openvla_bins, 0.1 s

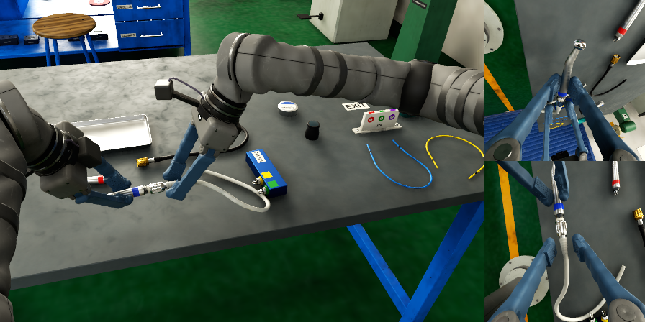R -115 38 716, -50 73 47, -26 -64 72, 28. L -205 54 694, 32 40 86, -24 -84 48, 13. Camera 588, 4 -78 -63

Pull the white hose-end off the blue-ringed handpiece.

128 128 128 128 128 128 1 128 128 128 128 128 128 0
